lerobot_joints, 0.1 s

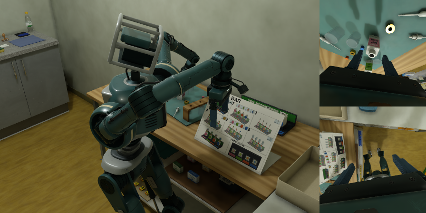R joints 134 18 -102 83 -49 98 -117, 413 -49 446, 0 0 -100, 0 -100 0, 110. L joints 55 128 -109 78 107 -61 -60, -94 722 124, -34 1 -94, -5 -100 0, 56. Torso joints 438. Base. Camera 730 -1022 1073, -43 75 -50, 88 48 -4
{"right_j1.pos": 134.3, "right_j2.pos": 18.2, "right_j3.pos": -102.4, "right_j4.pos": 83.5, "right_j5.pos": -48.7, "right_j6.pos": 97.7, "right_j7.pos": -116.5, "right_grip.pos": 100, "left_j1.pos": 55.0, "left_j2.pos": 128.5, "left_j3.pos": -109.4, "left_j4.pos": 77.6, "left_j5.pos": 107.1, "left_j6.pos": -61.5, "left_j7.pos": -59.6, "left_grip.pos": 51, "t1.pos": 438.4, "forward.pos": 0.0, "left.pos": 0.0, "turn_left.pos": 0.0}

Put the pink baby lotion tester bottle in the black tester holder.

{"right_j1.pos": 134.4, "right_j2.pos": 18.2, "right_j3.pos": -102.4, "right_j4.pos": 83.5, "right_j5.pos": -48.8, "right_j6.pos": 97.7, "right_j7.pos": -116.5, "right_grip.pos": 100, "left_j1.pos": 54.8, "left_j2.pos": 128.5, "left_j3.pos": -109.5, "left_j4.pos": 77.8, "left_j5.pos": 106.8, "left_j6.pos": -61.2, "left_j7.pos": -59.4, "left_grip.pos": 51, "t1.pos": 438.4, "forward.pos": 0.0, "left.pos": 0.0, "turn_left.pos": 0.0}
